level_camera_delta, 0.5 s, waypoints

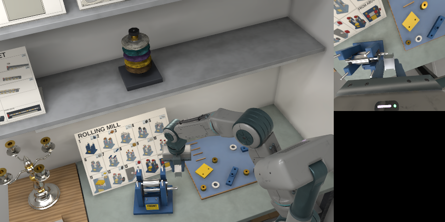R -33 1222 966, 0 100 1, 100 0 -1, 28. Base. Camera 1417, -4 68 73, 100 6 0

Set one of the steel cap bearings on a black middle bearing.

R436502488500499500472 B500500500
